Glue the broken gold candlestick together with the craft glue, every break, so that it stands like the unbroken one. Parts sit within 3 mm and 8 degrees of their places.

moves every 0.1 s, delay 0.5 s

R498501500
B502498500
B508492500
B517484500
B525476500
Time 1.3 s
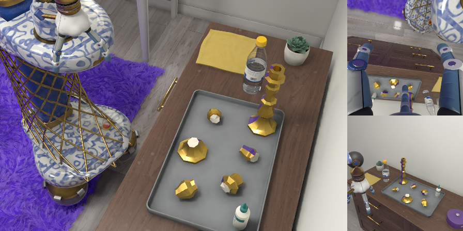C551 R434696466499600500567500574142t500418647i571541647m429541647e380604522

B532469500
B537463500
B541459500
B544457500
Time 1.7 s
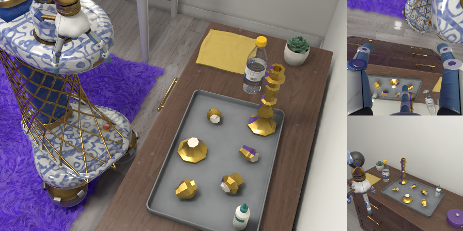C551 R434696463499600500567501574142t500418647i571541647m429541647e380604520

B545456499
B543457499
B540460500
B536464499
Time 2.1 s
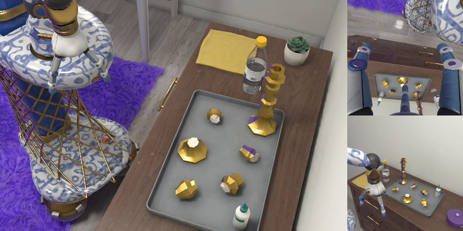C551 R435696446499600500567501574142t500418647i571541647m429541647e381604502

B530470498
B522478500
B514486501
R497500505
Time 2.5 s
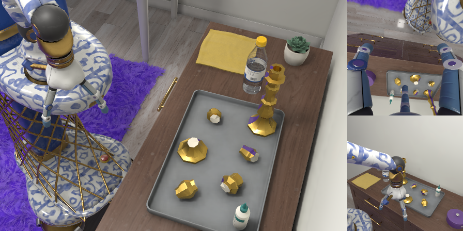C551 R436696415499600500567500574142t500418647i571541647m429541647e382604476

R496500507
R497500509501500500500
hold
R498501504502500500500
